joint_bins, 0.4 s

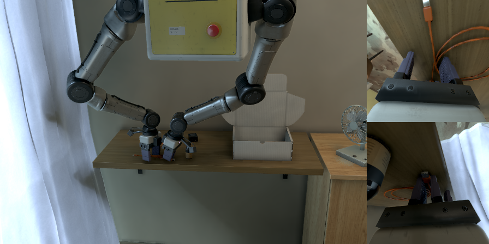R joints 32 -11 -110 63 31 -47 16, 210 212 18, 3 34 -94, -99 10 1, 14. L joints -6 45 -50 100 27 -64 -58, 207 293 14, -5 2 -100, 96 -27 -6, 58. Torso joints 591. Base. Camera -1110 -296 683, 89 29 -34, 30 -95 -4

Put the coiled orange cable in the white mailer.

128 128 128 128 128 128 128 29 124 130 129 129 122 137 131 158 128 128 128 128
